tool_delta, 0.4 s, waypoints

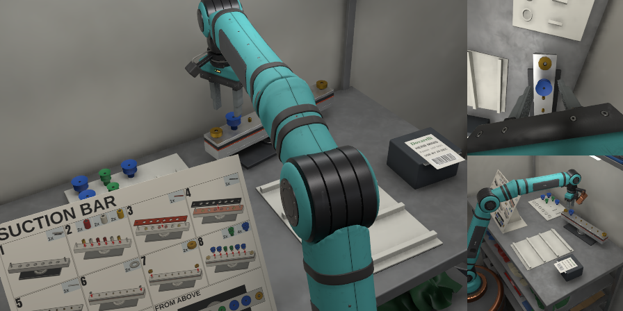R -46 694 1150, 1 100 1, -80 0 60, 50. Base. Camera 849, -3 59 81, 100 4 0

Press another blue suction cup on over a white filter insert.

R647568516500502498500 B500500500
